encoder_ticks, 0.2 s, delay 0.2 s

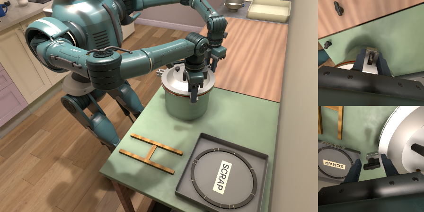R joints 98 18 -100 83 -82 84 35, 497 -45 950, 0 -1 -100, -49 87 -1, 51. L joints 92 40 -97 91 91 -85 -69, 502 192 918, -1 1 -100, 87 -50 -1, 29. Torso joints 375. Base. Camera 671 -633 1486, -34 63 -70, 90 44 -5
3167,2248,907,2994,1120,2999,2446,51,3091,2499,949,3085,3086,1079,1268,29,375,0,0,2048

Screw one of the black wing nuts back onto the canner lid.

3164,2234,908,2969,1121,3000,2434,51,3092,2500,950,3085,3086,1079,1269,0,375,0,0,2048
